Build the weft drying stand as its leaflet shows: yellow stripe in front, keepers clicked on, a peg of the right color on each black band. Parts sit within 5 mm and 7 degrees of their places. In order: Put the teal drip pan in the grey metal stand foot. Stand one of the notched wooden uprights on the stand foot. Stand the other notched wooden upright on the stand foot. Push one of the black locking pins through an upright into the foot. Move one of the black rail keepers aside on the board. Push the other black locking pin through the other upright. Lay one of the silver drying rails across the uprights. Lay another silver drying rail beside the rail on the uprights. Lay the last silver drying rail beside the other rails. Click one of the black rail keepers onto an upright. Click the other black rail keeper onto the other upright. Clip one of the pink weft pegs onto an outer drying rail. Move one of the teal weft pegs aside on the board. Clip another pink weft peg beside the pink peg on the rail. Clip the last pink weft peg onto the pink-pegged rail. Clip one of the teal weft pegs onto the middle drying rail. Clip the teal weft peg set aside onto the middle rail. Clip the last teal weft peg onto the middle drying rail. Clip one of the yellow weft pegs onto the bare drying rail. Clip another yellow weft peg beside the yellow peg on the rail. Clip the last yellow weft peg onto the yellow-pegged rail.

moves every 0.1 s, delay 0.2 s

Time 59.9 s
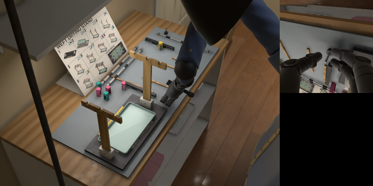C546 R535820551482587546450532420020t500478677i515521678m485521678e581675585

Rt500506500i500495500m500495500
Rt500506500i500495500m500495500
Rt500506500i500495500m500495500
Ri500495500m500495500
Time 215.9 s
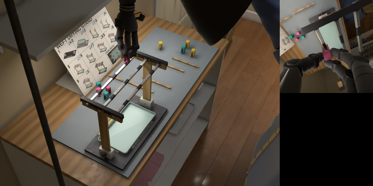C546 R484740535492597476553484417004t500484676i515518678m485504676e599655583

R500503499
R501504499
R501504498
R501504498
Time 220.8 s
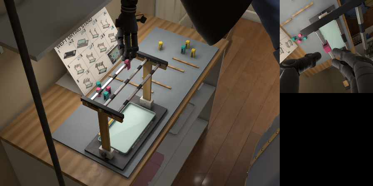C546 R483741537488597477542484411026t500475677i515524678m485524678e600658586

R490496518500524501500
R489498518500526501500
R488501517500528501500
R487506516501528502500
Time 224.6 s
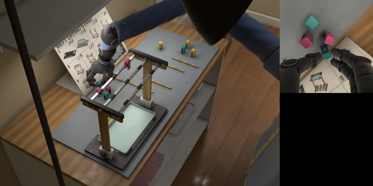C546 R448817574476595520403478486019t500479677i515520678m485520678e568705588

Rt500501500i500499500m500495500
Rt500499499m500495500
Rm500495500
Rm500495500
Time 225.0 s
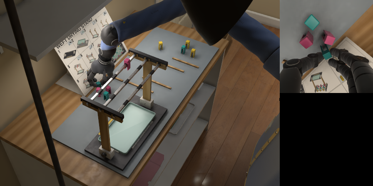C546 R448817574476595520403478486013t500482677i515518679m485515678e568705588

Rm500495500
Ri500498499m500499500
Rt500504499i500496499m500499499
Rt500507498i500494498m500497498
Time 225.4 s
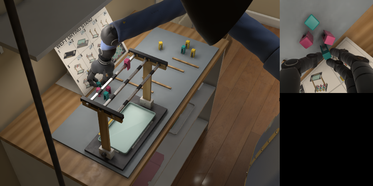C546 R448817574476595520403478486012t500480676i515518679m485510678e568705588

Rt500508498i500493498m500496498
hold
Ri500492497
Ri500491497m500498499
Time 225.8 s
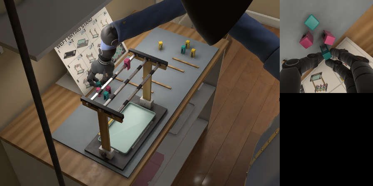C546 R448817574476595520403478486007t500483676i515518678m485506676e568705588

hold
Rt500506498
R501497499
R507488503
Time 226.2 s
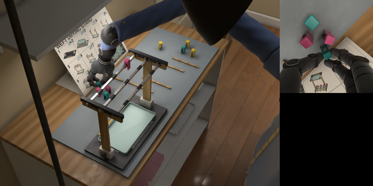C546 R448817574476595520403478486006t500483676i515517678m485505676e568705588

R515479510e516490510
R529475522e530487520
R541478532e541489527
R550489539e549497532
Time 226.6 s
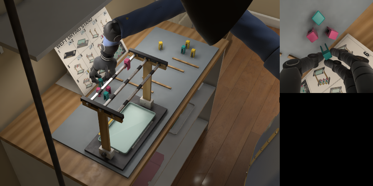C546 R452812577475595520404478486006t500483676i515518678m485504676e571702591

R551500539e549506532
R546510535e544510528
R537516528e534512521
R525517517e522512514
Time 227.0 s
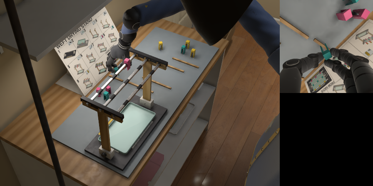C546 R473809593475595520404477486006t500483676i515518678m485504676e592699603

R514513508e511510508
R505508502
R502505500
R500501499
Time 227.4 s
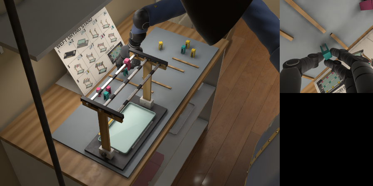C546 R482817600475595520404478486006t500483676i515518678m485504676e602703610

hold
hold
Rt500504498i500493498
Rt500501499i500498499
Rt500499500i500501500m500501500
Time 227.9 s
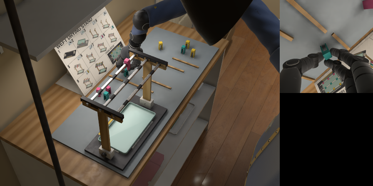C546 R482817600475595520403478486006t500483676i515518678m485504676e602704610

Rt500498500i500502500m500503500
Rt500497500i500503500m500504500
Rt500496500i500504500m500505500
Rt500494501i500505500m500514502
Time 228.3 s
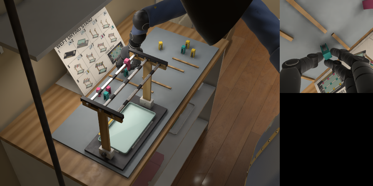C546 R482817600475595520403478486009t500481676i515519679m485505675e602704610

Rt500496500i500503499m500514502
Rt500498500m500512502
hold
hold
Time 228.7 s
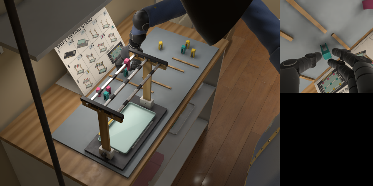C546 R482817600475595520403478486022t500476677i515524678m485517677e602704610

hold
R501489499
R500480498500499500500
R495477493500495501500m500501500
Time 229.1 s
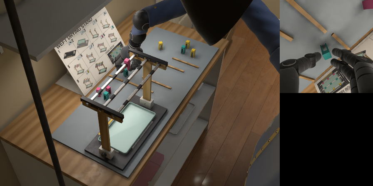C546 R482817600476595520403478486025t500475676i515524678m485522678e602704610

R490480487499491501500
R482483479498486501500e493494495
R474484471497482501500e486494492
R467486463497478501500e481497490
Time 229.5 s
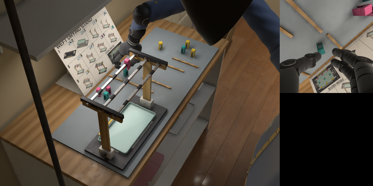C546 R479809597473595516405477477026t500475676i515524678m485523678e603701610

R463490459497476502500e476503489
R462496457497475502500e473504487
R463503458496475502500e472508487
R466509461496477503500e471512487
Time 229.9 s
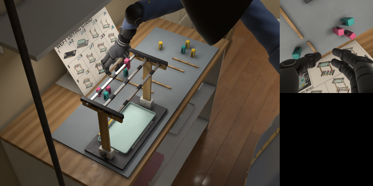C546 R462804579468595501420474445026t500475676i515524678m485523678e592698603

R470512466497480503500
R479511476498484502500
R489509486498489501500
R496504494498494501500
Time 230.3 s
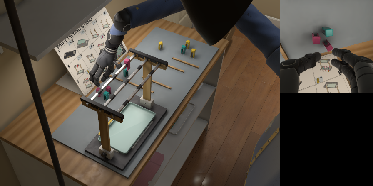C546 R450808566467594489439470427026t500475676i515524678m485523678e583701599

hold
R501499499500500501500
hold
hold
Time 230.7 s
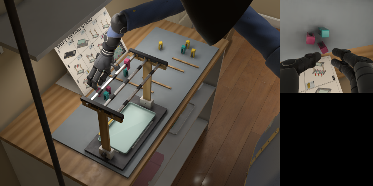C546 R448810564467593484445468423026t500475676i515524678m485523678e580703598

hold
R501507498
R502515498
R501517498
R500511499
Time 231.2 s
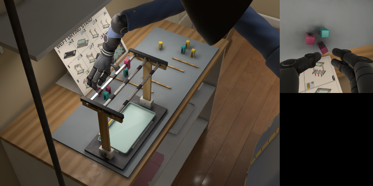C546 R448812563467593485445468423026t500475676i515524678m485523678e580704598

R501505498
hold
hold
hold
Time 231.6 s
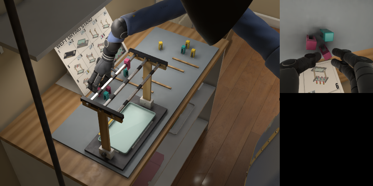C546 R448818563467593485445468423026t500475676i515524678m485523678e580708598

R500499499t500504500i500497500m500497500
Ri500496500m500496500
Rt500504500m500496500
Rt500504500i500496500m500496500
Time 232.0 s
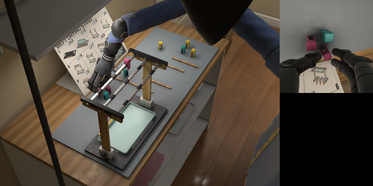C546 R448818563467593485445468423023t500477676i515523678m485522678e580708599

Rt500504500i500496500m500496500
Rt500504500i500496500m500496500
Rt500499500i500501500m500496500
Rm500496500
